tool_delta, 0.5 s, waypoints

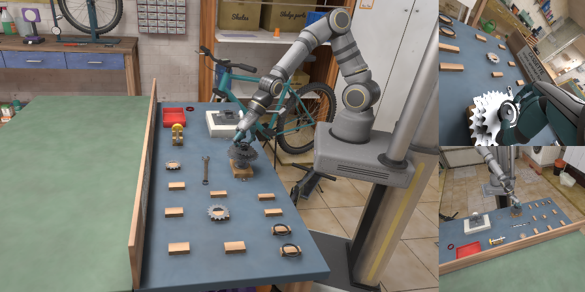R 109 477 871, 0 100 0, -79 0 -61, 23, tips 14 15 90, 13 64 91, 6 37 53. Base. Camera 1377, 3 48 87, 100 -6 0

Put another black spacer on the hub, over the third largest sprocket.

R499500513500500503485t500504499i500496499m500500500 B500500500
